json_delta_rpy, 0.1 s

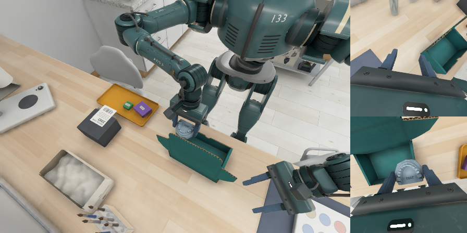R 471 -73 124, 20 0 -98, -1 -100 0, 71. L 573 193 131, 44 -55 -71, -77 -63 1, 58. Base. Camera 730 66 646, -45 -31 -83, -50 86 -5

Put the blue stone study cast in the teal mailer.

{"right": {"position": {"x": 5.4, "y": 23.2, "z": -3.6}, "grip": 0.52}}
